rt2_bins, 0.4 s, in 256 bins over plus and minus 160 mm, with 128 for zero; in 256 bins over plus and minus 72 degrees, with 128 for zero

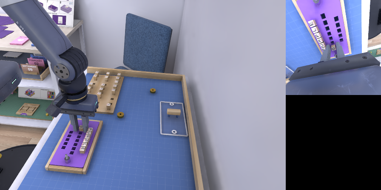R 482 -78 46, -1 0 -100, -100 1 1, 21. Base. Camera 689 -509 518, -4 80 -60, 100 8 5

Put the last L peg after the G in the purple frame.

0 129 149 152 128 128 128 207 128 128 128
